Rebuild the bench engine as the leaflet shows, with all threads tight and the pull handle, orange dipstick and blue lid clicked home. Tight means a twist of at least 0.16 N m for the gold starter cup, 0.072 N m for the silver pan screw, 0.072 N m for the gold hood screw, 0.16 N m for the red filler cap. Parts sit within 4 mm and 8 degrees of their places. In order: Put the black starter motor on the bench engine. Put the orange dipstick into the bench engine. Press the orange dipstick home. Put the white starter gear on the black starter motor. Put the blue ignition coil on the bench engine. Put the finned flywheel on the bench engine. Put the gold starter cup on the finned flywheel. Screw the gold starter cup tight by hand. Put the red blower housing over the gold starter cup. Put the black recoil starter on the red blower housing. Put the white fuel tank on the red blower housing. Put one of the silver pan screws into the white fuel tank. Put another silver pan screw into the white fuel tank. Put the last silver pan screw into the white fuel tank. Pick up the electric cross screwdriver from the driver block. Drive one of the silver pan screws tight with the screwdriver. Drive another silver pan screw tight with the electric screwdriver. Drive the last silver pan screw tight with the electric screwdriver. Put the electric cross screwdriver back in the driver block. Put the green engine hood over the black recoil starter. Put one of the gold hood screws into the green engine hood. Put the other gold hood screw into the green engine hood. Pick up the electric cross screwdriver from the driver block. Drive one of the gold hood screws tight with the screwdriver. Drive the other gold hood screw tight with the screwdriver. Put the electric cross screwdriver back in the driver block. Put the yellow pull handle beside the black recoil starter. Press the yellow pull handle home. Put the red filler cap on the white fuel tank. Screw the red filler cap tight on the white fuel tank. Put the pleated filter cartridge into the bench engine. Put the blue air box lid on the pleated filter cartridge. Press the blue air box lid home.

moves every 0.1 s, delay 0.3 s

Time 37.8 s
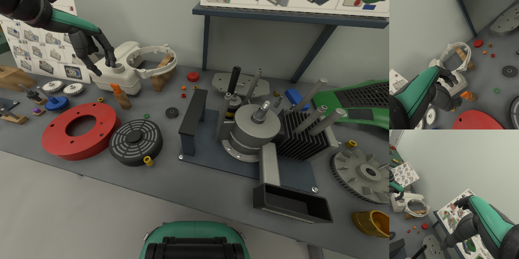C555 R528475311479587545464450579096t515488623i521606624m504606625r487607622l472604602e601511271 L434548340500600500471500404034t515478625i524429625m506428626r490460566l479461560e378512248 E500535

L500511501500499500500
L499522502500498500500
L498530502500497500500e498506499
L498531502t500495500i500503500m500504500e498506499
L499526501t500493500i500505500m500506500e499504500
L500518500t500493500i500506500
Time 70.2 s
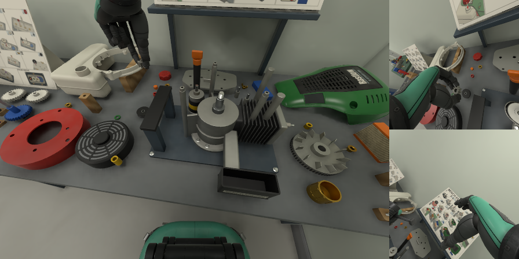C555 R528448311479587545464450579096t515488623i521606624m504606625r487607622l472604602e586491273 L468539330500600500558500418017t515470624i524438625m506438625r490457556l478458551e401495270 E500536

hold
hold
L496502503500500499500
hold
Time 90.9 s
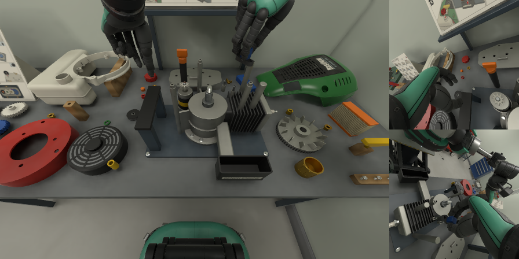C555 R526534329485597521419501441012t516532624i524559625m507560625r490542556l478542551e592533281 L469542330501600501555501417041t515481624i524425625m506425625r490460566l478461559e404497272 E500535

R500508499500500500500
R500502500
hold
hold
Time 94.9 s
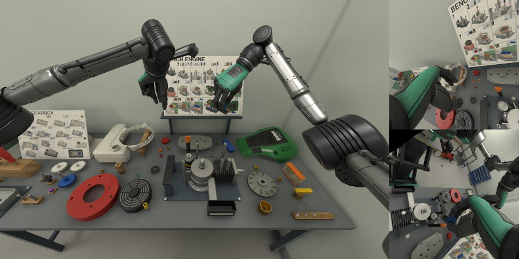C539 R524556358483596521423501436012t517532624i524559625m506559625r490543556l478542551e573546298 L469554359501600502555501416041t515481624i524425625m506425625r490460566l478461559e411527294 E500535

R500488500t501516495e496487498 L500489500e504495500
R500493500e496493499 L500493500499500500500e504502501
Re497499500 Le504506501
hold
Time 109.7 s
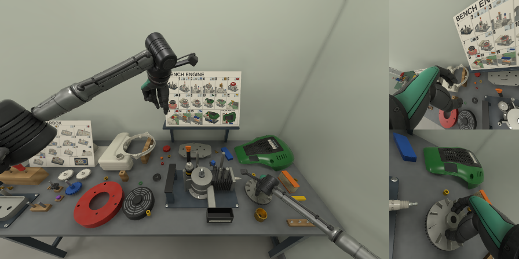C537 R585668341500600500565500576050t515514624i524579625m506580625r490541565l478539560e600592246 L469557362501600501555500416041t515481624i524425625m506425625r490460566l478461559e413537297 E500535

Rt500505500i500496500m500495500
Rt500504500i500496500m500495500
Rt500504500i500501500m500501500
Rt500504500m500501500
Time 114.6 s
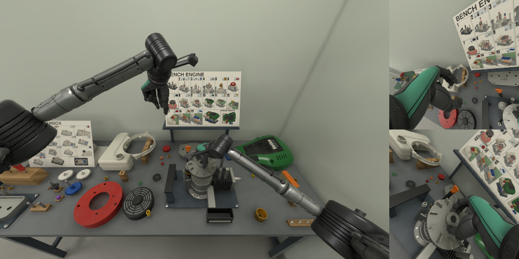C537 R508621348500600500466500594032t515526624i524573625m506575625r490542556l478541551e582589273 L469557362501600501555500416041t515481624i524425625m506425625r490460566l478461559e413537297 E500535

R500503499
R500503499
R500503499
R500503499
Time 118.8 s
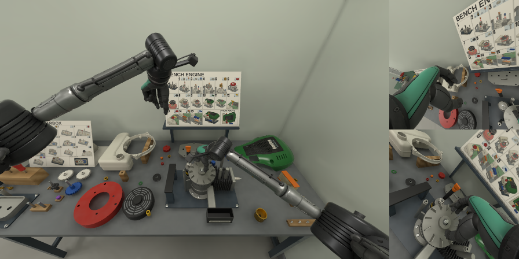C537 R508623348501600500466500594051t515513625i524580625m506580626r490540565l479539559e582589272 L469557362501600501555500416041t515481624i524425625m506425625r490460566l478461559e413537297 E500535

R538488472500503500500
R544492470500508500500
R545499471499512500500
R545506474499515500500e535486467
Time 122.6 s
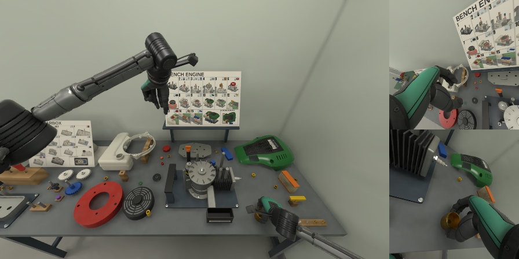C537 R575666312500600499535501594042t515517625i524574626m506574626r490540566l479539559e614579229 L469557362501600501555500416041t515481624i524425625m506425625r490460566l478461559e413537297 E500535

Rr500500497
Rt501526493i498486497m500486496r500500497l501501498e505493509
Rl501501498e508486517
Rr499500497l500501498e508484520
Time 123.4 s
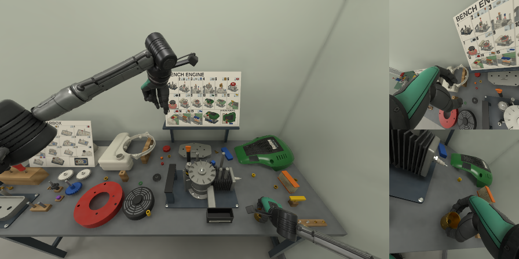C537 R575666312500600500535500594038t515520624i524573625m506573625r490540560l479540555e617575234 L469557362501600501555500416041t515481624i524425625m506425625r490460566l478461559e413537297 E500535

R501500499e502489515
Re502489514
Rr500501499l500501499e501490514
Re501490514
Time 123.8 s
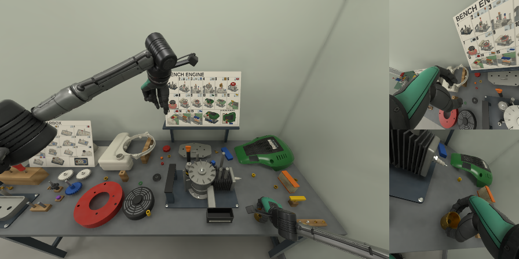C537 R575666312500600500535500594038t515520624i524572625m507573625r490541558l479541553e619569241 L469557362501600501555500416041t515481624i524425625m506425625r490460566l478461559e413537297 E500535

Re500491514
Re499491514
Re499490514
hold
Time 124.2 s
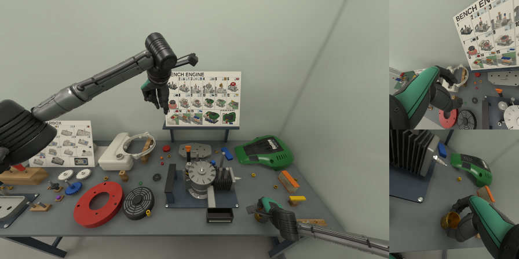C537 R575666312500600500535500594038t515520624i524572625m507573625r490542556l478542551e619565247 L469557362501600501555500416041t515481624i524425625m506425625r490460566l478461559e413537297 E500535

hold
hold
R500489500
R500476500
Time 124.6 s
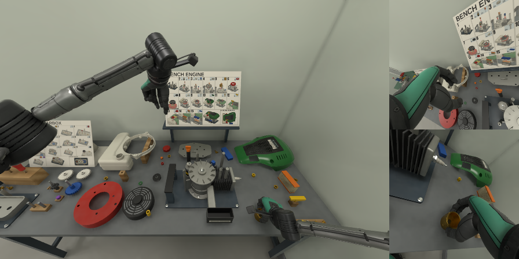C537 R575666312500600500535500594038t515520624i524572625m507573625r490542556l478542551e619561252 L469557362501600501555500416041t515481624i524425625m506425625r490460566l478461559e413537297 E500535

R498463500500498500500
R494455500500494500500
R484452505499489500500
R474454511499485500500
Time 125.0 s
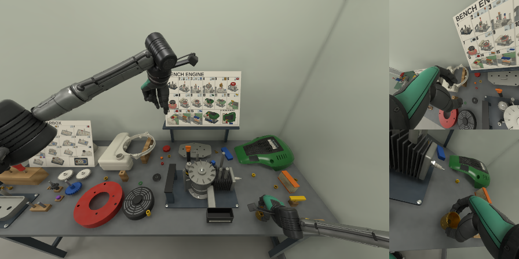C537 R575660312500600500535500594038t515520624i524572625m507573625r490542556l478542551e620559250 L469557362501600501555500416041t515481624i524425625m506425625r490460566l478461559e413537297 E500535

R467459515500483500500
R465463518500482500500e498493513
R463465521500482500500
R461467522500483500500
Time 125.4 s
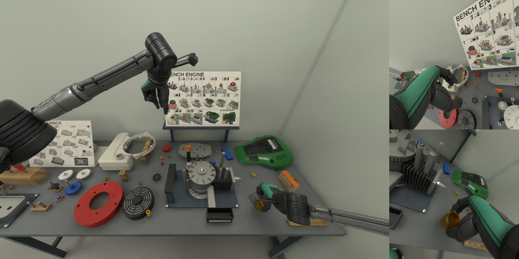C537 R567640315500600499518501598038t515520624i524572625m507573625r490542556l478542551e624551246 L469557362501600501555500416041t515481624i524425625m506425625r490460566l478461559e413537297 E500535

R460469522500483500500
R459471523500483501500
R458473523500483501500
R457475524500483500500
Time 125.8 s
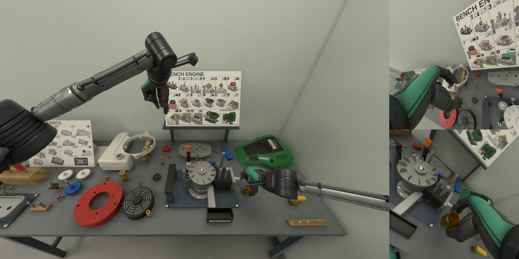C537 R553627322501600499495501600038t515520624i524572625m507573625r490542556l478542551e622550253 L469557362501600501555500416041t515481624i524425625m506425625r490460566l478461559e413537297 E500535

R456478525500483500500e478496536
R456481526500483501500e474496536
R455486527501484501500e471496535
R455493526501484500500
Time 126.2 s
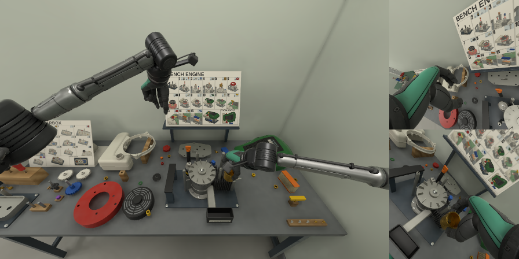C537 R533615334501600499467501595038t515520624i524572625m507573625r490542556l478542551e615550267 L469557362501600501555500416041t515481624i524425625m506425625r490460566l478461559e413537297 E500535

R460507523501484500500
R468521518500486501500
R482524510500491501500
R495518503
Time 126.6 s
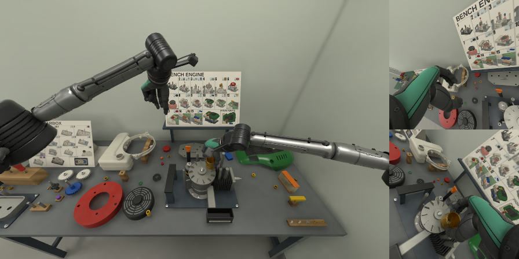C537 R517610343501600499448501585038t515520624i524572625m507573625r490542556l478542551e603549282 L469557362501600501555500416041t515481624i524425625m506425625r490460566l478461559e413537297 E500535

R501510500
hold
Rt503526493r499501499
hold
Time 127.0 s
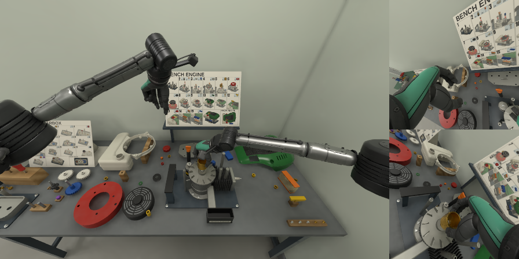C537 R508619349501600499436501577038t515520624i524572625m507573625r490542556l478542551e595553288 L469557362501600501555500416041t515481624i524425625m506425625r490460566l478461559e414537296 E500535

hold
hold
R501499499
hold
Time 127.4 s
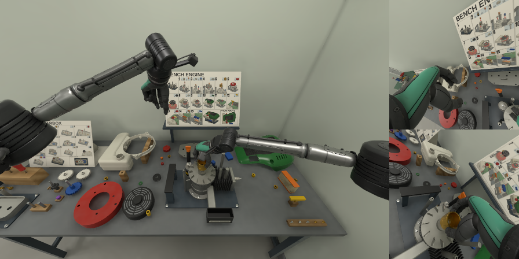C537 R508620349501600499437501577038t516520624i524572625m507573625r490543556l478542551e595553288 L469557362501600501555500416041t515481624i524425625m506425625r490460566l478461559e413537297 E500535

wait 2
R500501500
R500503500
R500505500501500499500
R500505500
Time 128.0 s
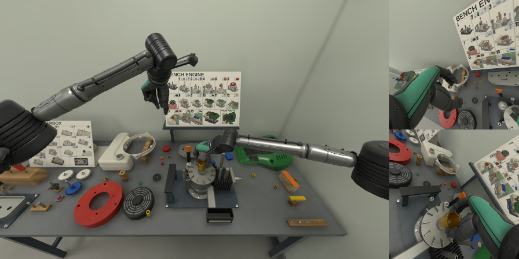C537 R508620349501600499437501577038t516520624i524572625m507573625r490543556l478542551e595553288 L469557362501600501555500416041t515481624i524425625m506425625r490460566l478461559e413537297 E500535

R500505500
R500505500
R500505500
R500505500t501526493
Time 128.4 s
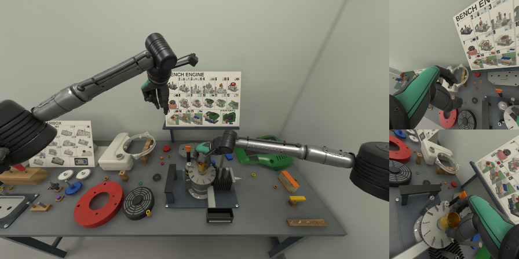C537 R508621349502600500437501577038t516520624i524572625m507573625r490543556l478542551e594554288 L469557362501600501555500416041t515481624i524425625m506425625r490460566l478461559e413537297 E500535

R500505500
R500504500
R500503499
hold
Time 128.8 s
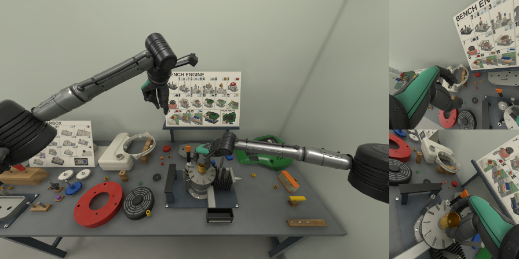C537 R508624349502600500437501577038t516520624i524572625m507573625r490543556l478542551e594555288 L469557362501600501555500416041t515481624i524425625m506425625r490460566l478461559e413537297 E500535

R501500499
hold
hold
R501500499500504500500
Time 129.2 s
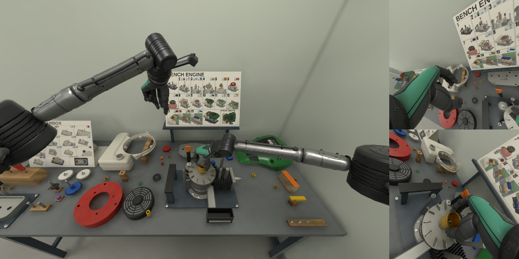C537 R508625349501600500437501577038t516520624i524573625m507573625r490543556l478542551e594556287 L469557362501600501555500416041t515481624i524425625m506425625r490460566l478461559e413537297 E500535

R501501499500510501500
R501501499499524501500e495507501
R501501500499540500500
R500501500500550500500
R501500500501552500500e469516511
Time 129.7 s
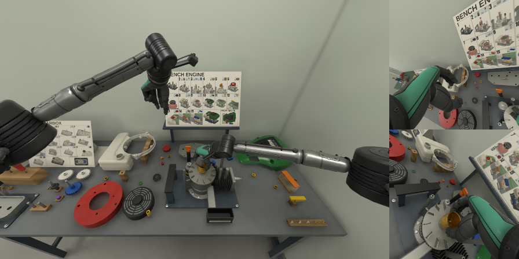C537 R508625349500600500445500584038t515520624i525573625m507573625r490543556l478542551e594557287 L469557362501600501555500416041t515481624i524425625m506425625r490460566l478461559e413537297 E500535

R501500500501553499500
R501500500500553499500e457514513
R501500500500552499500
R501500500500552499500
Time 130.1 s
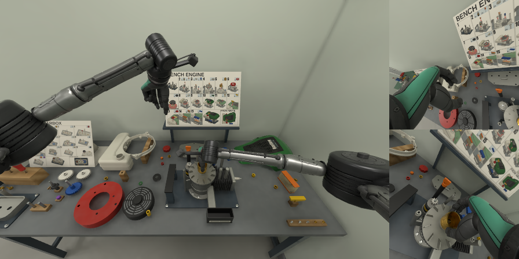C537 R508625349499600500512500599038t516520624i525573625m507573625r490543556l478542551e586563290 L469557362501600501555500416041t515481624i524425625m506425625r490460566l478461559e413537297 E500535

R501500500500552499500e452510504
R501500500500551499500e453500505
R501500500500551499500e456489506
R501500500500551499500e458481507
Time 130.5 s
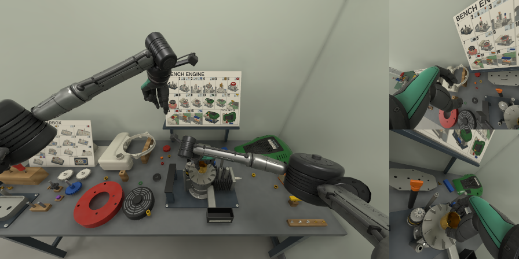C537 R508625349499600500578501563038t516520624i525572625m507573625r490543556l478542551e567569294 L469557362501600501555500416041t515481624i524425625m506425625r490460566l478461559e414537297 E500535

R501499500501537500500e471483506
R501499500501517500500
hold
hold
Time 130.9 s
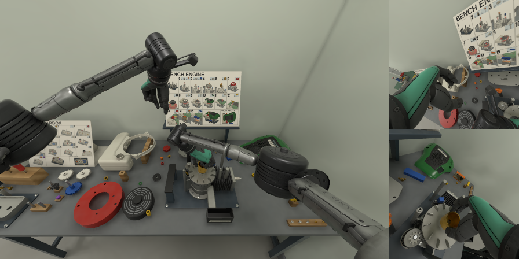C537 R508625349500600500600500503038t516520624i525572625m507573625r490543556l478542551e548565297 L469557362501600501555500416041t515481624i524425625m506425625r490460566l478461559e414537297 E500535

R501499500500499500500t501524494i498488497m499488496
R501500500t500511498i499495499m500494498
R501500500500499500500t500499500i500501500m501500500
Rt500499500m500501500
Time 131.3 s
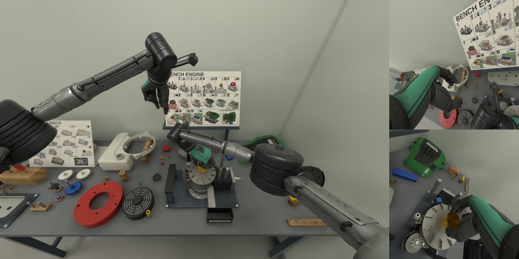C537 R508625349500600500599500488038t515519624i525572625m507573625r490543556l478542551e545563297 L469557362501600501555500416041t515481624i524425625m506425625r490460566l478461559e413537297 E500535

R501500500500499500500t500499500i500502500m500502500
R500500500500495500500t500499500i500502500m500503500
R500500500500478500500t500497500i500504500m500504500
R500499500500460500500t500492500i500509500m500509500r500498504l500498503
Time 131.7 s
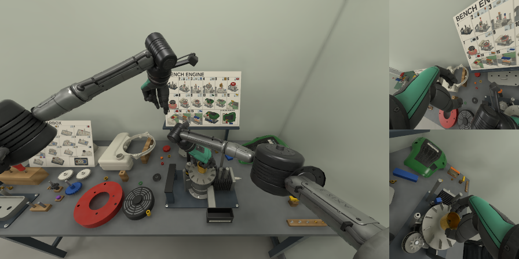C537 R508625349499600500599501489042t516517624i525574625m507574626r490543556l478542551e546564297 L469557362501600501555500416041t515481624i524425625m506425625r490460566l478461559e413537297 E500535

R501499500500450500500t500493500i499508500m500507500r500499504l500499503e540491504
R501500499500448500500t500496500r500498507l500499504
R500500499499448500500l501497504
R499500499499449500500r500500504l501498504e543484496
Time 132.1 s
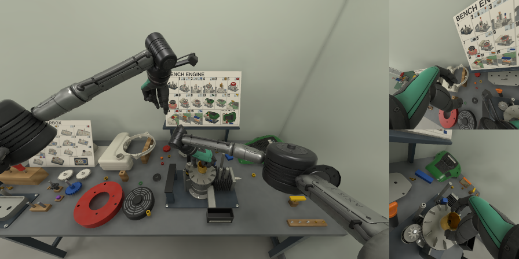C537 R508625349500600500596500528054t515512624i525580625m507581626r490542558l478541553e553563298 L469557362501600501555500416041t515481624i524425625m506425625r490460566l478461559e414537297 E500535

R499500499500449500500r500500502
R499500499500448501500r500500502l501500502
R500500499499448501500r500500502e540485488
R500499500499449501500r500500502
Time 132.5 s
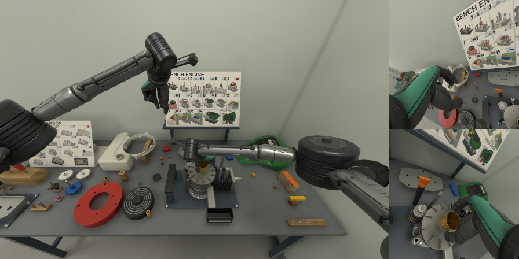C537 R508626349500600500558500582059t515510624i524583625m507583626r490540563l478539557e571558297 L469557362501600501555500416041t515481624i524425625m506425625r490460566l478461559e413537297 E500535

R500499500500450501500e528484489
R500499500500451501500
R500499501499458501500e509478498
R500499502499466502500
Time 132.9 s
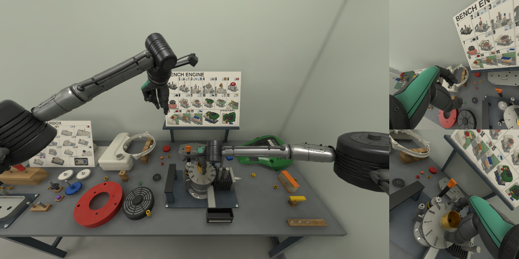C537 R508626349501600499476501597059t515510624i524583625m507583626r490541566l479539559e587552293 L469557362501600501555500416041t515481624i524425625m506425625r490460566l478461559e413537297 E500535

R500499502500470501500
R500499502500471501500
R500499502500471501500
R500499501500470500500e498525498
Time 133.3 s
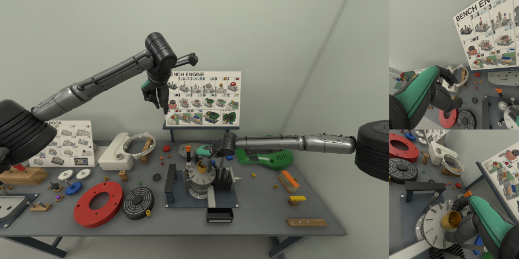C537 R508626348501600499427501568059t515510624i524583625m507583626r490540566l479539559e592544291 L469557362501600501555500416041t515481624i524425625m506425625r490460566l478461559e413537297 E500535

R500500499500468500500
R500500499500461500500e484533501
R500499500500453501500
R500500500500449501500
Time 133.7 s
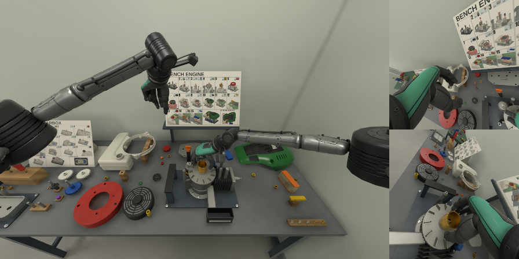C537 R508625349501600500405501531059t515510624i524583625m507583626r490540566l479539559e591547291 L469557362501600501555500416041t515481624i524425625m506425625r490460566l478461559e413537297 E500535

R499500500500448500500t500502500i500498500m500497500
R499500500500447500500t500505500i500495500m500495500
R500499501500450500500i500495500m500495500
R500498501501467499500t499505500i500495500m500495500
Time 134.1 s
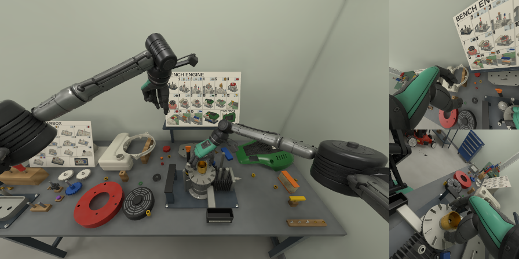C537 R508626349500600500403500474059t515510624i524583625m507583626r490540566l479539559e580559294 L469557362501600501555500416041t515481624i524425625m506425625r490460566l478461559e413537297 E500535

R500498500501487498500t499504500i500495500m500495500
Rt500504500i500495500m500494500
Rt500499500i500495500m500494500
Ri500495500m500494500
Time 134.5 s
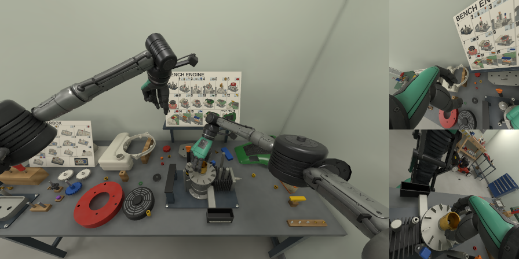C537 R508626348499600500440499420048t515515624i524578625m507577626r490540566l479539559e557558299 L469557362501600501555500416041t515481624i524425625m506425625r490460566l478461559e414537297 E500535

R501500501500501500500i500495500m500499499
R501500501500505500500t500506500i500499500m500497499
R501501501500512499500t501516498i499495499m499492498r500500498l500501498e518498499
R501501501501528499500t502525495i499490497m499488496r500500497l501500497
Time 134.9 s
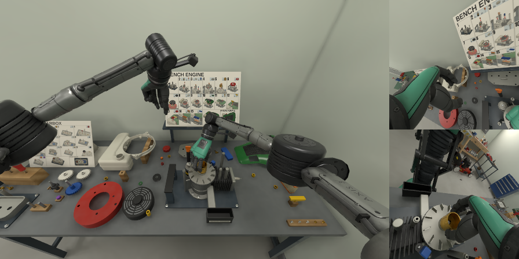C537 R508626348500600500441500419043t515515625i524573625m507573626r490540566l479539559e555558300 L469557362501600501555500416041t515481624i524425625m506425625r490460566l478461559e413537297 E500535

R501501501501545500500t502526494i498488497m499486496l501500497
R501500500501555501500t502526493i498486497m499484495r500500497l501501497e566501483
R501500500500556500500r500500497l501500498
R501500500500551500500i499486497l500500498
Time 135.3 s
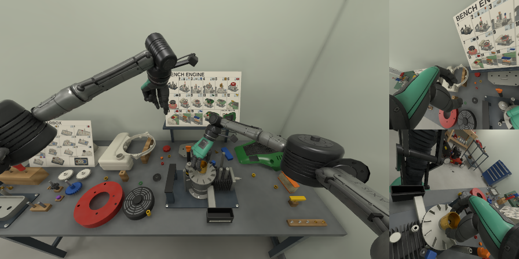C537 R508626349501600500426501433039t515518624i524572625m506573626r490541564l479539558e564558299 L469557362501600501555500416041t515481624i524425625m506425625r490460566l478461559e414537297 E500535

R501501500501545500500t502525494m500484495r500500497l500500498e532485488
R502501500501541500500
R502500500500538500500
R502501499500537500500r500501497l500501498e509490496
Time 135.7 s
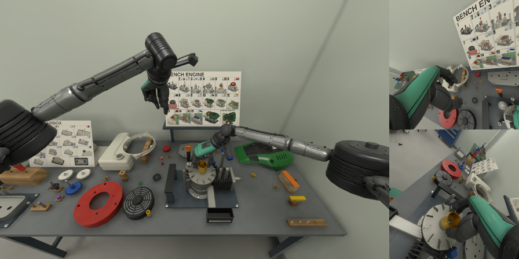C537 R508626349501600500401501511038t515519624i524572625m506573626r490540561l479539554e586557292 L469557362501600501555500416041t515481624i524425625m506425625r490460566l478461559e413537297 E500535

R502501499500536500500
R502501499500538500500
R501501499500541499500
R501500499501546499500r500501499l500501499
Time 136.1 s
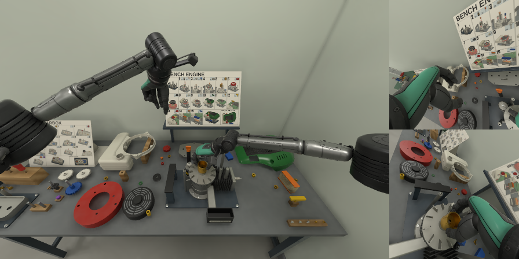C537 R508626349500600499421500562038t514519624i524571625m506573626r490541558l479540552e593550289 L469557362501600501555500416041t515481624i524425625m506425625r490460566l478461559e414537297 E500535

R502500499501551499500e479516508
R502500499501555499500
R501500499500557499500e460516514
R501500499500557499500
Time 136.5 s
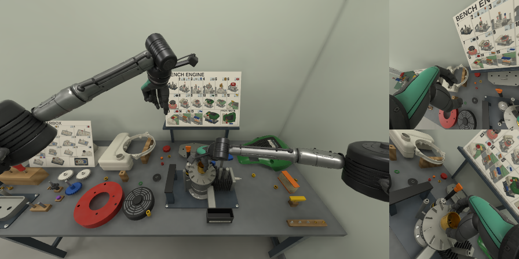C537 R508626349499600500472500596038t515519624i524572625m506573626r490542556l478541551e591555289 L469557362501600501555500416041t515481624i524425625m506425625r490460566l478461559e413537297 E500535

R501499499500557498500
R501499499500557498500e448513508
R501499499500556499500
R501499499500556499500
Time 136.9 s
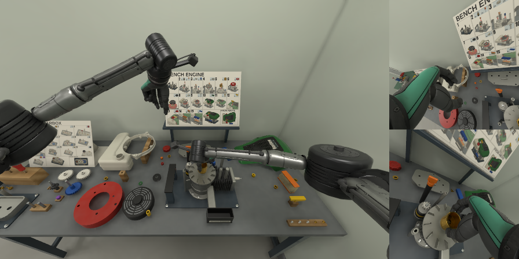C537 R508626349499600500550501587038t515519624i524571625m506572626r490542556l478542551e577562294 L469557362501600501555500416041t515481624i524425625m506425625r490460566l478461559e414537297 E500535

R500499499500556499500e451499501
R500499499500547499500e460487503
R500498499500526500500
hold
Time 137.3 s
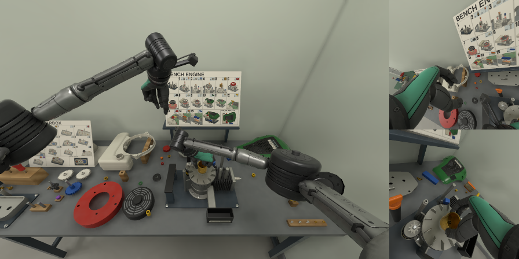C537 R508626349499600500595501531038t515518624i524571625m506572626r490542556l478542551e556567296 L469557362501600501555500416041t515481624i524425625m506425625r490460566l478461559e414537297 E500535

R500498500501501500500t501524494i498489497m500486495r499501500
Rt501527493i498487497m500485495
Rt501525494i498488497m500486495
Rt500514498i499493499m500492498
